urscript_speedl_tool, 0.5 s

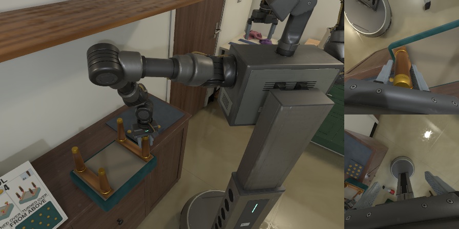R 450 389 1104, 0 100 0, 99 0 13, 110. L -77 795 733, 0 100 0, -94 0 -35, 43. Base. Camera 970, 4 64 77, 100 -6 0

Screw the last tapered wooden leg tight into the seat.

speedl(in_tool([0.000, 0.000, 0.000, 0.00, 0.00, 0.00]), a=5) # right
rq_move(0) # right
speedl(in_tool([0.000, 0.001, 0.000, 0.00, 0.00, -1.06]), a=5) # left
rq_move(155) # left
set_base([0.000, 0.000, 0.000])
